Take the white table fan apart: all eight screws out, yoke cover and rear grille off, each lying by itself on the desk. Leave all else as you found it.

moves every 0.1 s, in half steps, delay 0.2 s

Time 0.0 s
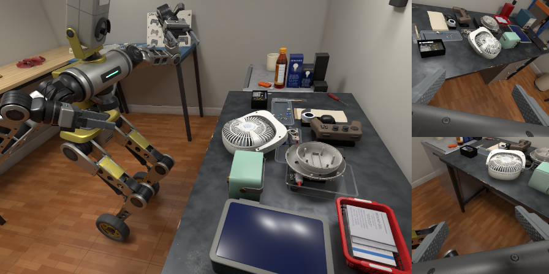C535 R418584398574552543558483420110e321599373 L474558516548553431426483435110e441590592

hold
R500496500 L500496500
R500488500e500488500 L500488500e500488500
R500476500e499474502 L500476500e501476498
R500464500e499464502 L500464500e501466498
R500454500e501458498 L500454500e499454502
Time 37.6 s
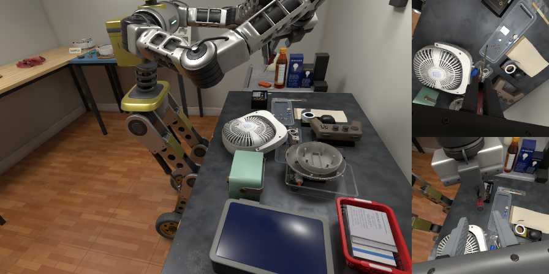C535 R553550441491570571597491522040e494541379 L551569461512598485597491522009e529540532

R500500503 B471498580
B470498582
B469498584
B469498585
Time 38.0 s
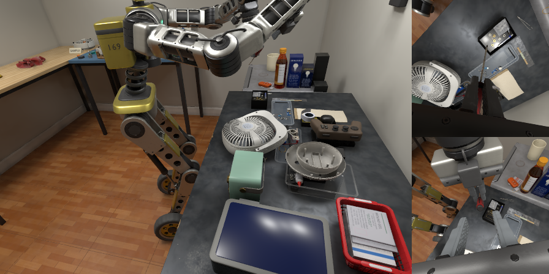C535 R549550469475570567589491544040e506541395 L542569488515598489589491544009e505540552

B469497586
B469497587
B468497587
B468498587
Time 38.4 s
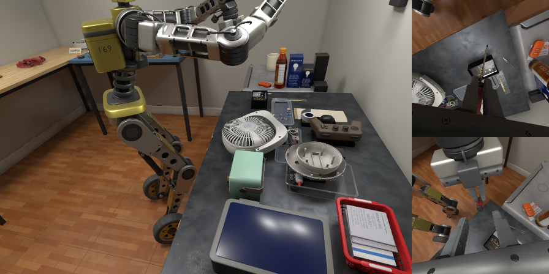C535 R537550498458570558575491565040e515541416 L525569514517598493575491565009e474540566

B468498587
B469497586
B470497585
B470498584
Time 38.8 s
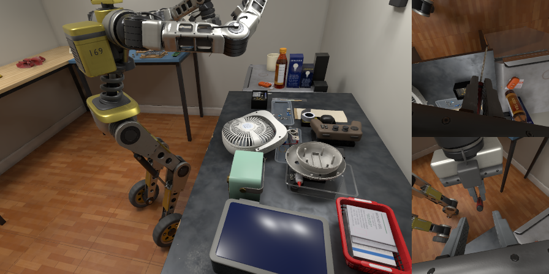C535 R518550524445570545556491583040e518541438 L502569536519598498555491583009e439540573

B470498582
B471498580
B472498577
R501500498 B473498575
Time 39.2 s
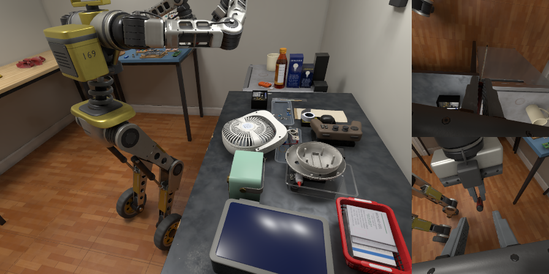C535 R494550542435570530533491594040e515541459 L476569551519598502533491594009e405540570

B474498572
B475498569
B476499565
B477499562
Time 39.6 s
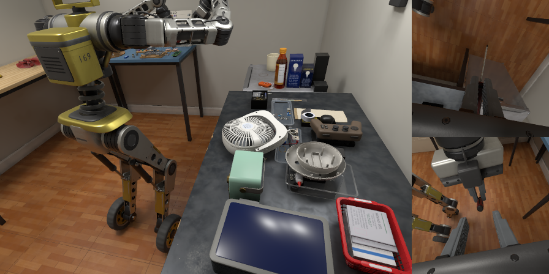C535 R469550553430570515512491599040e508541478 L450569557518598507512491599009e376540561

B479499558
R503500500 B481499554
L503500500 B482499549
B484499545
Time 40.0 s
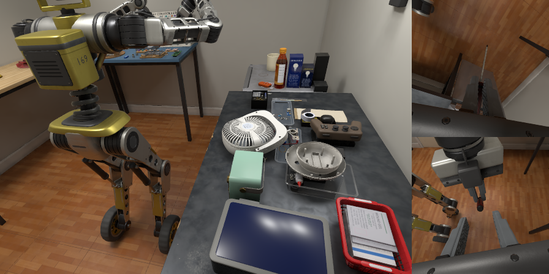C535 R450550558429570503495491599040e500541491 L430569559516598509495491600009e354540548

B485500540
B487500535
B489500530
B491499525
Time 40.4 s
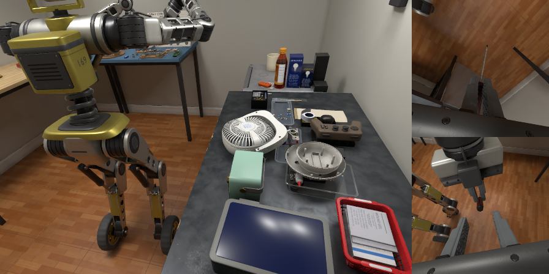C535 R434550559429570494482491598040e492541500 L414569557515598512482491598009e340540536

B493500520
R503500500 B495500515
L503500500 B497500510
L503500500
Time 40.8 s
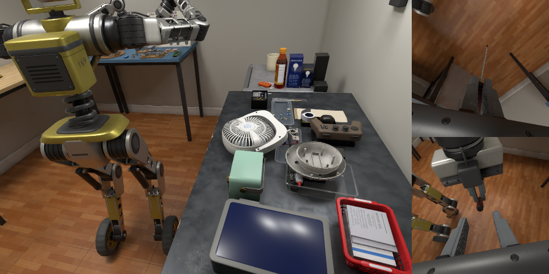C535 R424550559430570488474490596040e487541504 L404569555514598513473491596009e332540528

B498500495
B494500483
B489500471
R502498497 B485501459
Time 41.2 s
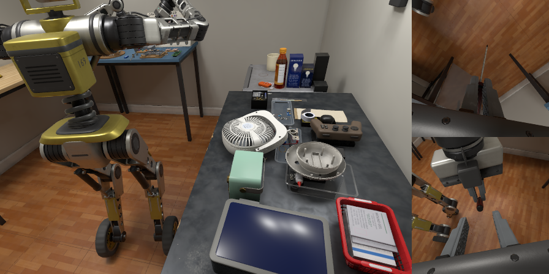C535 R424550558430570487474491596040e486541504 L404569554514598513473491596009e331540527

B481501448
R501500498 L503500500 B478501439
R502500497 B476501433
B474502428
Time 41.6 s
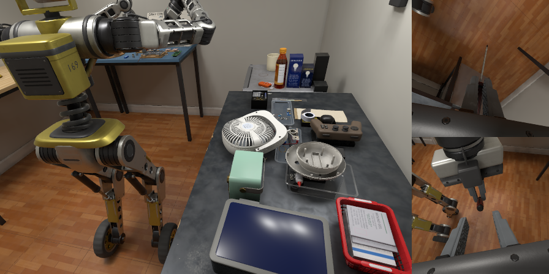C535 R439550544429570497487491599040e492541486 L418569543515598511486492599009e341540526

B473502424
B473502423
B473502424
B474502427
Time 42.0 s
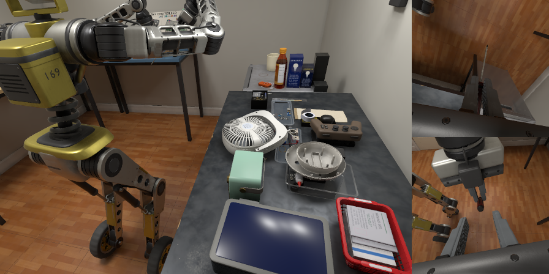C535 R459550517430570513508490599040e499541449 L439569521517598507508491599009e360540521

B476502433
B479501441
B482501450
L499500502 B486500460
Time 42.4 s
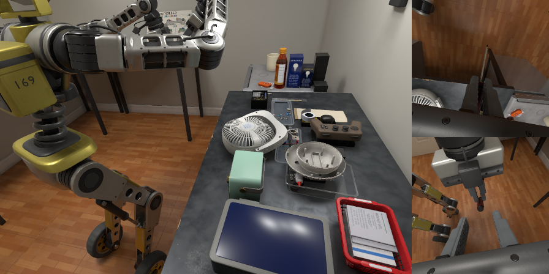C535 R472550488434570527529490595040e496541412 L454569495518598504529491595009e376540512

R499500502 B490500471
B495500484
R499500504 L499500504 B500500493
B506500490
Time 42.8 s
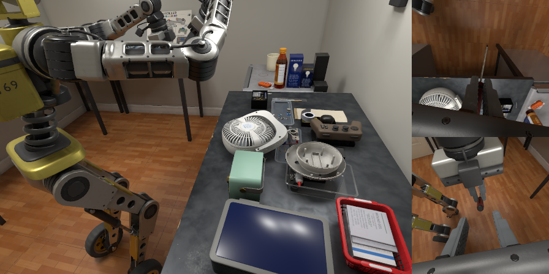C535 R477550472437570535540490591040e492541391 L459569481519598502539491592009e385540506

B513500477
L502502497 B519500463
R504502498 B525499451
B531498441
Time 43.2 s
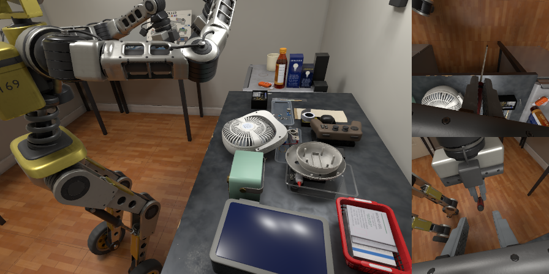C535 R482549469439570537544490589040e492541388 L465569480519598500544491589009e390540507

L501500498 B535498433
B538497427
L501500498 B539497425
R500500497 B540497425
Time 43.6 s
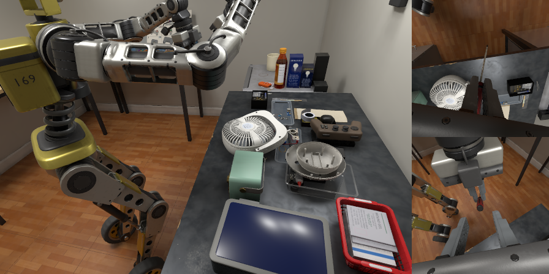C535 R501550457447570548560491580040e496541376 L486569470518598497559491580009e416540510

B538498426
B536498431
B532498438
B528498447
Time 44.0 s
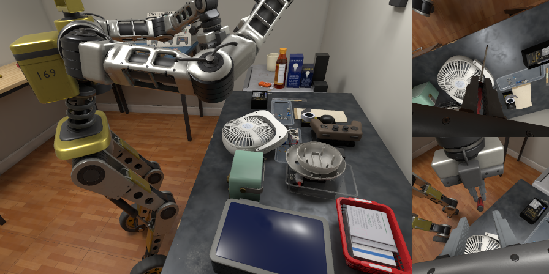C535 R519550440458570557574491566040e499541359 L507569456517598493574491567009e450540508

B522499458
R499498502 L499498502 B515499470
B508500483
R499498504 L498498503
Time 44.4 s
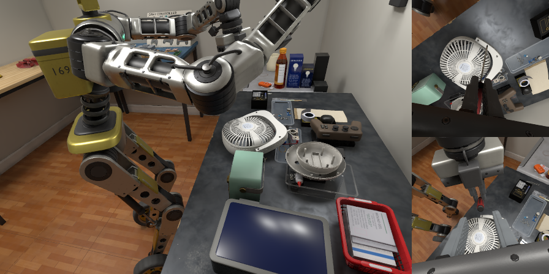C535 R532550422468570564585491553040e498541347 L523569440516598491584491553009e475540502

R500500503
hold
hold
hold
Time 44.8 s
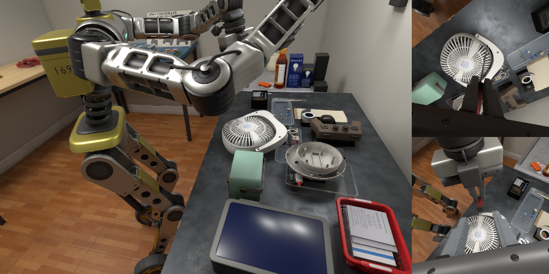C535 R533550421469570564585490551040e498541346 L524569439516598490585491551009e479540501

hold
R490520520
R481542538
R477552547
R477550547
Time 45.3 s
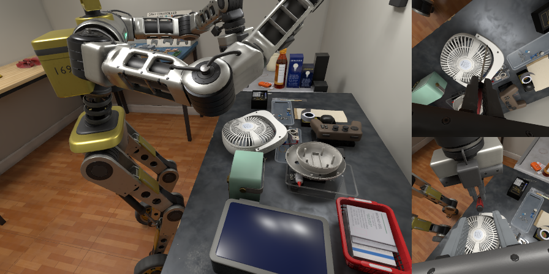C535 R533551422470570564586490551040e497542346 L524569439516598490585491551009e479540501

R479544541
R482536534
R490522520
hold
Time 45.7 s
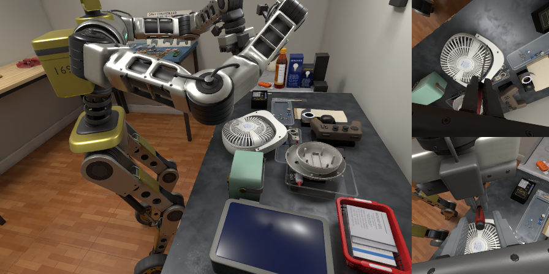C535 R528562432469570564585491551040e497547348 L524569439516598490585491551009e479540501

hold
R501498498499500502460
hold
R500500500
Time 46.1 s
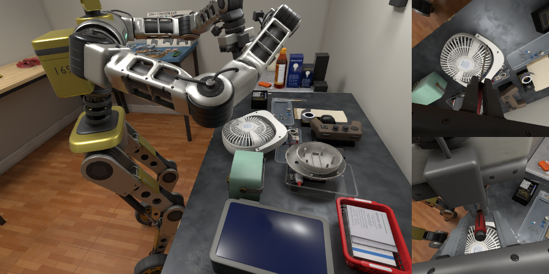C535 R526564434469570564585491551040e497549348 L524569438516598490585491551009e479540501

hold
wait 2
L500500500500500500513
hold
hold
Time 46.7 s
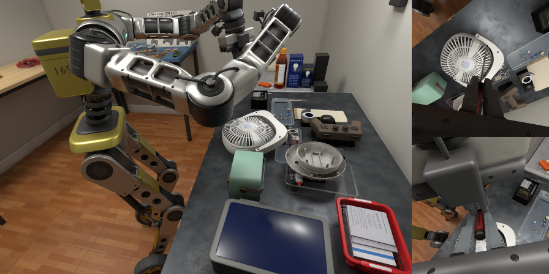C535 R527564434469570564586491551014e497549349 L524569439516598490585491551009e479540501

hold
L500500500500500500508
hold
hold
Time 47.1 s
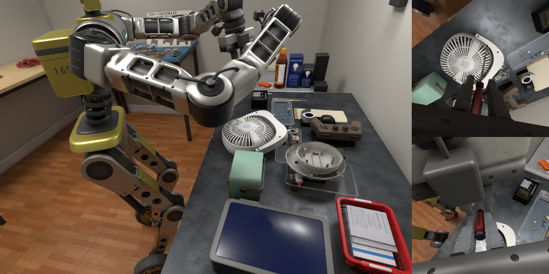C535 R527564434469570564586491551014e497549349 L524569439516598490585491551030e479540501

hold
L494490508
L482472524e497480528
R498504489495504496500 L471466541504510495500e489460557
R494510468486514489500 L463474555509524492500e484458568
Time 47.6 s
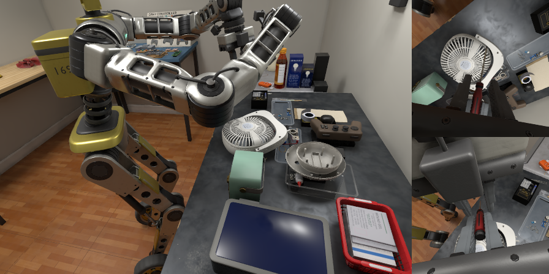C535 R527564434469570564586491551014e497549349 L523568440516598490585491551030e479540501

R491516446475522483500 L461490558514536491497e478472569
R490518434469526481500e483488467 L463500552517544488500e476490557
R490520430467526480500e468476446 L474510538518546486500
R489518429467528480500e468460446 L484514521518548486500
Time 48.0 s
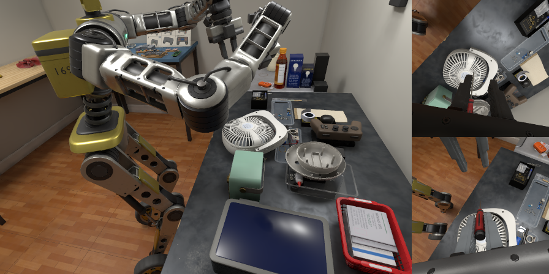C535 R525567426483580557590490542014e494547342 L516563451521598494593482532027e475532515

R488518426467528480500 L496518502521548486500
R489518429467528480500 L506520489519546485500
R490518427467526480500 L510520480518546486497
R489520429467526480500 L510520477518548486500
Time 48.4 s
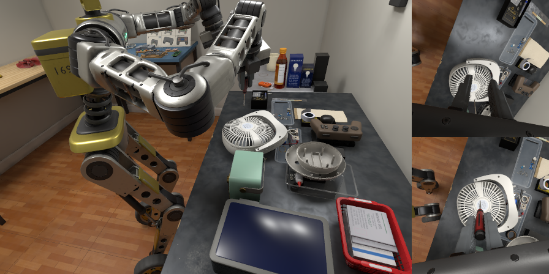C535 R523571411505593537595484526014e487542331 L513566454531595498595469495027e472533521

R493528437470524483500 L511522476519548485497
R500542450476520485500 L512522474519548485500
R507552468484514491500 L512522474518548486500
R511556488 L511520473516546485500
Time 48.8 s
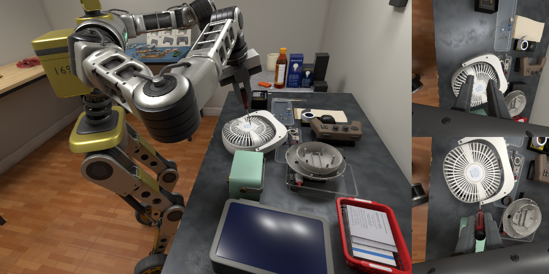C535 R521576396524596513596475512014e482539325 L516571450541591499583463458022e473533519

R510544500 L509522474518546483500
R506522502 L512522474519548485500
L512520474518548486497
L511520473516548485500
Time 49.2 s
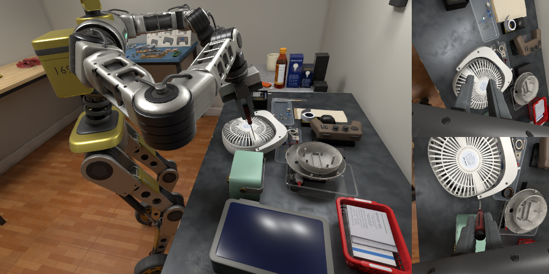C535 R523586394526596507596473509014e480542324 L518576444550586495558462428022e474534517

L509520472516548485500
L509522472519546485500
L511520473519546485500
L509520474516548485500
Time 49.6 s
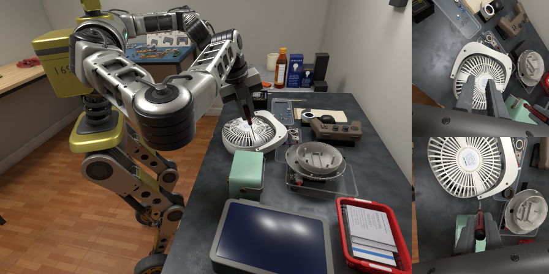C535 R523587394526596507596473509014e480542324 L520580438556582487524469408019e475534516

L509520474516548485497
L508522473519546485500e503494492
L507524470519546485500e504490491
L509528469518548486500
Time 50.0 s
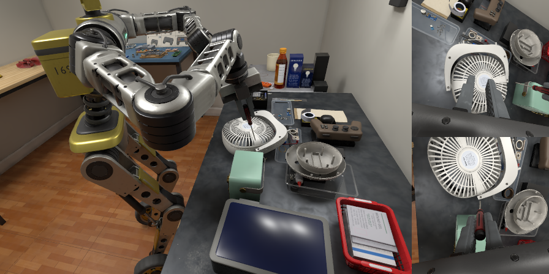C535 R523587394526596507596473509014e480542324 L522585432559577477487481403019e475534515

L513536472515542486500
L515550476513534490500
L516562479508522493500
L516564485502510497500
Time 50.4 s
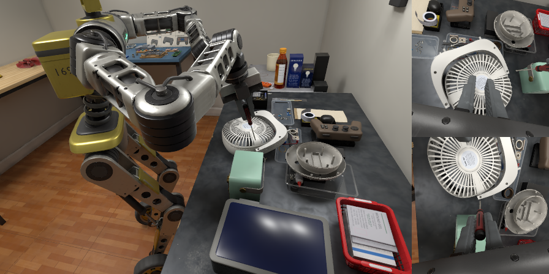C535 R523586394527596507596473509014e480543324 L525592426558575468455497411016e476534512

L512548491
L505524496500500500500
hold
hold
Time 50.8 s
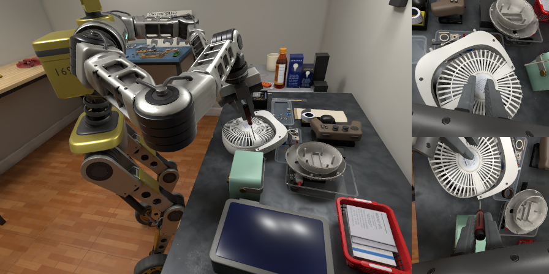C535 R523587394526596507596473509014e480543324 L528603423557574465448500414016e477540508

hold
R500500500510542503500 L500508500
R500500500522584507500 L500516500
R500500500528600506500e499500502 L500522500
R500500500528602506500 L500522500
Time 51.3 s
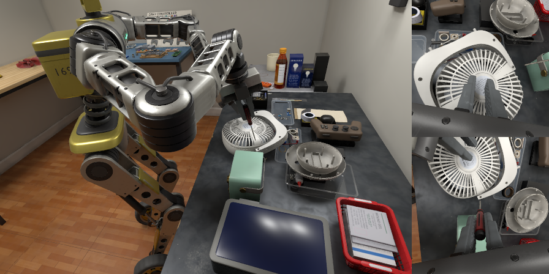C535 R523587394527596507596474497014e480543324 L528604423557574465448500414016e477541508

R500500500528602506500
R500500500528602509500 L500506500
R500498500530602507500
R500500500528602506500
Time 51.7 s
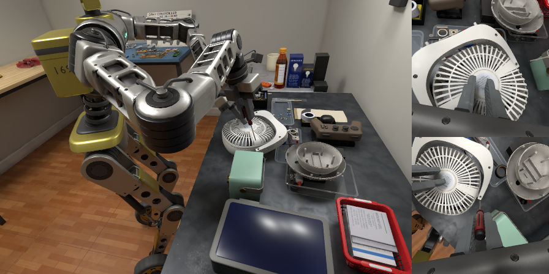C535 R523587394527596507568486428014e480544324 L527608423557574465448500414016e477544507

R500500500527600508500
R500500500527602508500
R500500500528602506500e500502500
R500500500528602506500
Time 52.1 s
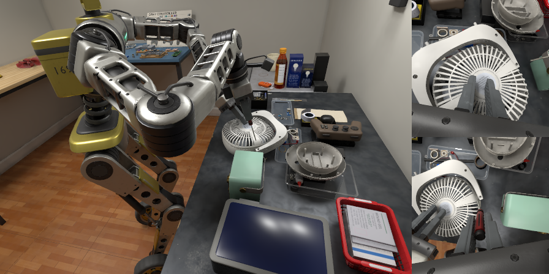C535 R523587394527596507509504401014e480546325 L528608423557574465448500414016e477544507

R500498500530602507500
R500500500530602507500
R500500500530602507500
R500500500527594508500
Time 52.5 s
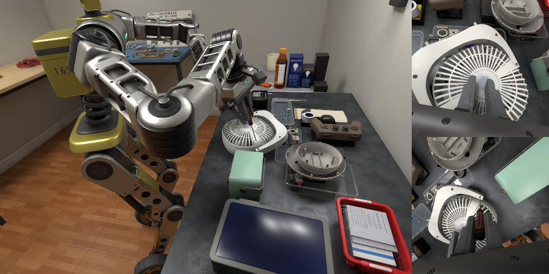C535 R523586394527596507432524431014e480548325 L528608423557574465448500414016e477544507

R500500500516560505500
hold
hold
R500500500500500500500
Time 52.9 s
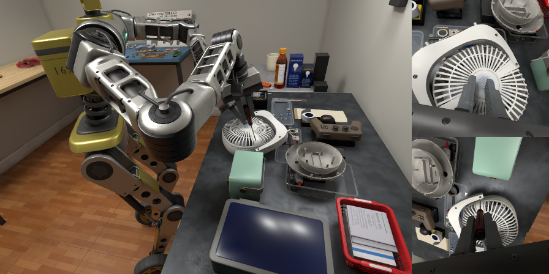C535 R523587394527596507404527489014e480550326 L528608423557574465448500414016e477544507

hold
R502502501
R503510502 L500506500
R505520504 L500512500
R506524505 L500516500
R506524505 L500516500
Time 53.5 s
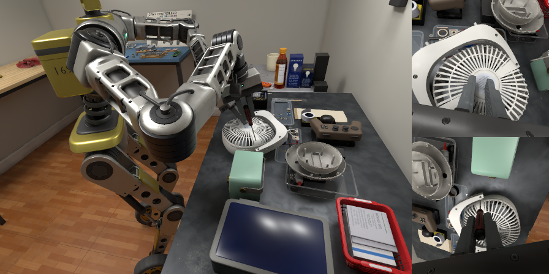C535 R523587394527596507404527491014e480550326 L528609423557574465449500414016e477544507

R506516502 L500518500
hold
hold
hold
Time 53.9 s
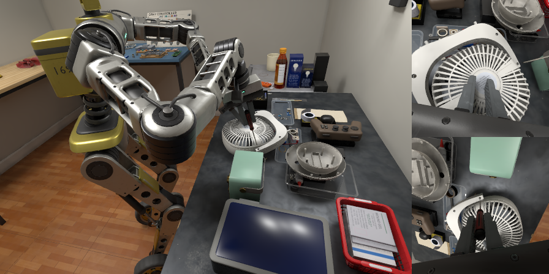C535 R524592395527596507404527491014e480552327 L528610423558573465448500414016e476545507

R506512499
R508524499
R507524500
R507516500
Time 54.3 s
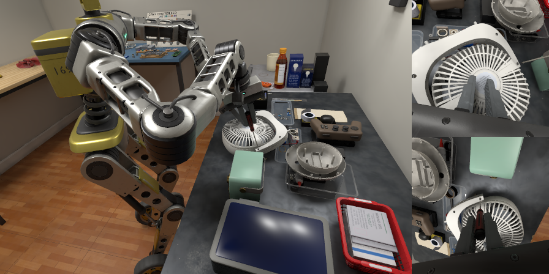C535 R525594395527596507404527490014e480552327 L528610423558573465448500414016e476545507

R506510499
R503508500
R503510500
R501514498
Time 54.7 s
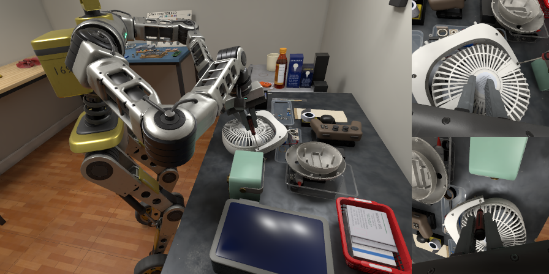C535 R526597395527596507404527490014e480554327 L528610423558573465448500414016e476545507

hold
hold
R503512500
hold
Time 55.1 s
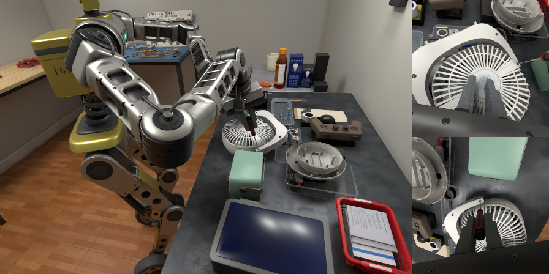C535 R526597395528596507405528490014e479554327 L528610423558573465448500414016e476545507

R503512500498492503500
R503512500486452499500
R500512500474408495500
R500512500469388494500e502482494
R501512498468384493500
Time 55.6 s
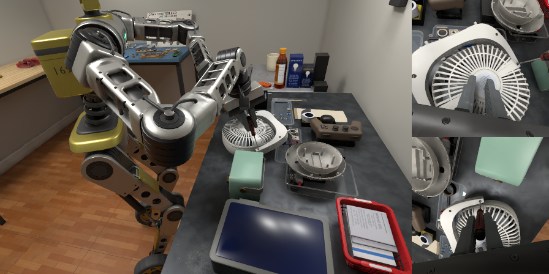C535 R526597395527596506410528467014e480553327 L528610423558573465448500414016e476545507

R501512498468382493500
R501512498466382495500
R501512498466382495500
R501512498469390494500
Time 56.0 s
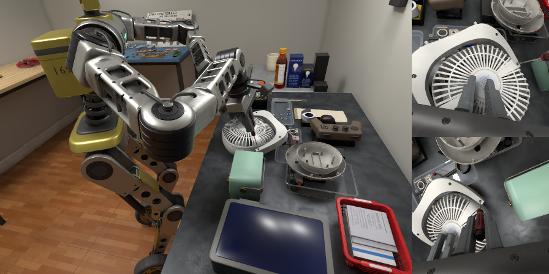C535 R525597395528596507469515406014e480550326 L528610423558573465448500414016e476545507

R501512498480430497500
R501512498492472501500
hold
hold
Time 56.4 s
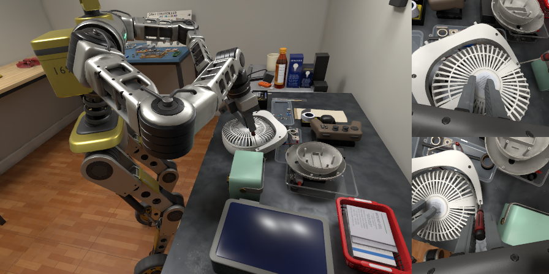C535 R525597394528596506531497405014e480548325 L528610423558573465448500414016e476545507

R501512498486452499500
R501512498474404495500
R501512498466384495500
R502512497466382495500e503488500
